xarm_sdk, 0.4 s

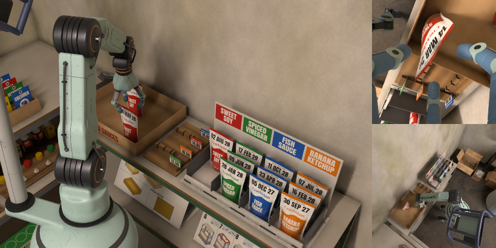R 386 50 197, 0 0 -100, 93 -37 0, 64, tips 0 -40 147, 35 20 147, -34 20 147. Base. Camera -719 -572 1146, 72 26 -64, 33 -94 -1
arm.set_servo_cartesian([386.2, 50.5, 197.2, 179.8, -0.2, 68.4])
arm.set_gripper_position(381)
arm.move_thumb(0.0, -40.1, 146.6)
arm.move_index(34.7, 19.8, 146.7)
arm.move_middle(-34.2, 19.8, 146.7)
base.move(0.0, 0.0, 0.0)

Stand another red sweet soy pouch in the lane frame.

arm.set_servo_cartesian([386.2, 50.7, 154.3, 179.5, -0.4, 67.6])
arm.set_gripper_position(277)
arm.move_thumb(0.0, -31.0, 146.6)
arm.move_index(27.0, 15.3, 146.7)
arm.move_middle(-26.1, 15.0, 146.7)
base.move(0.2, -0.1, 0.0)
